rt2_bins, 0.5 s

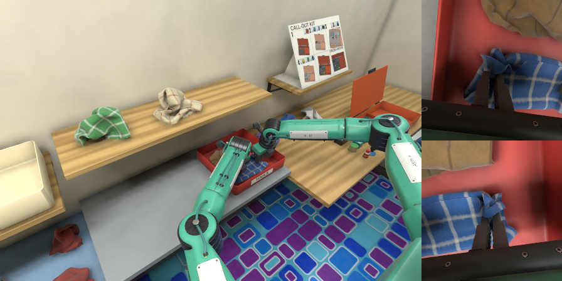R 710 -363 866, 23 0 -97, 1 -100 0, 5. L 711 -220 865, 25 -17 -95, 1 -98 18, 8. Base. Camera 183 281 1605, 64 -46 -61, -58 -81 -1

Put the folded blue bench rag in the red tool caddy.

0 128 128 126 128 128 128 255 128 128 125 128 128 128 245 128 128 128
